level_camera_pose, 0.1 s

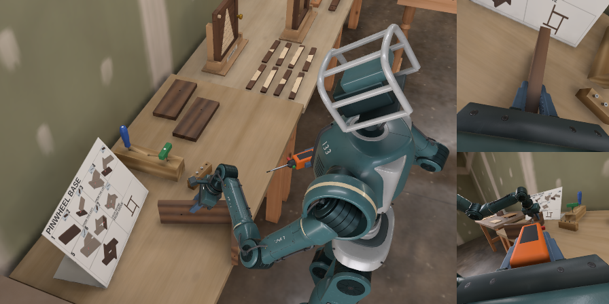R 253 1281 1230, -92 1 -39, -39 -1 92, 42. L -146 1350 1077, -57 82 2, 2 -1 100, 22. Base. Camera 2240, -1 71 71, 100 2 0
R563820558408501461461499592042 L463837519443582502502499600022 B500500500

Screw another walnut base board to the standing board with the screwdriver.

R567816559408501461461500592032 L467837520444582511516498599000
